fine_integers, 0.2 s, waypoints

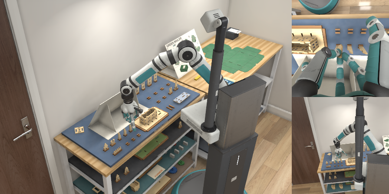R 337 465 143, -2 -8 -100, 61 79 -8, 3, tips 0 -10 146, 90 -30 144, 6 7 147, -6 7 146, -97 -31 142. Base. Camera -1073 1237 1461, 69 -43 -58, -54 -84 -1
33720,46476,14337,10050,29690,-1365,278,0,-952,14596,9014,-2958,14426,573,703,14697,-640,713,14646,-9724,-3142,14185,0,0,0

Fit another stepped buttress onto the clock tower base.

35602,44367,15160,7735,30578,-1346,0,0,404,13742,8971,-2955,14445,-371,-503,13763,248,-367,13748,-9978,-3220,13981,3,-3,0
